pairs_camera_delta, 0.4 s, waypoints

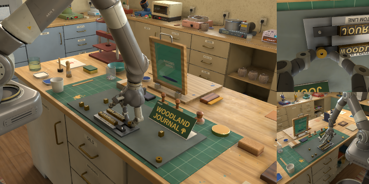R -36 125 1238, -10 85 52, -57 -48 67, 28, tips 0 -27 176, 30 122 159, 0 24 178, -30 122 159. Base. Camera 693, 2 -91 -42

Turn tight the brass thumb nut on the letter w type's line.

position x=+0 y=+5 z=+2 rotation rx=+0.8 ry=-39.9 rz=-18.2 grip=+1 thumb thumb_x=+0 thumb_y=+1 thumb_z=+0 index index_x=+0 index_y=+3 index_z=-1 middle middle_x=+0 middle_y=+0 middle_z=+0 ring ring_x=+0 ring_y=+3 ring_z=-3 | base forward=+0 left=+0 turn_left=+0.0
